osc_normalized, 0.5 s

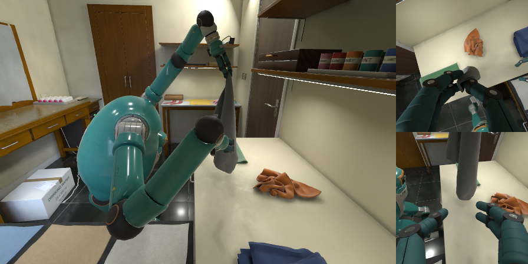R 377 -331 1059, 30 76 -58, 95 -32 7, 51, tips 0 -35 145, 12 34 146, -12 33 146. L 474 -93 1304, 44 -9 -89, -51 -84 -17, 0, tips 0 4 146, 12 -5 147, -12 -1 145. Base. Camera 215 -911 1347, 15 92 -36, 99 -15 1

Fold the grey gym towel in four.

[0.000, 0.000, 0.000, 0.000, 0.000, 0.000, 0.20, 0.000, 0.000, 0.000, 0.000, 0.000, 0.000, 0.000, 0.000, 0.000, 0.005, -0.006, -0.002, -0.137, 0.049, 0.295, 1.00, 0.000, 0.000, 0.000, 0.000, 0.000, 0.000, 0.000, 0.000, 0.000, 0.000, 0.000, 0.000]
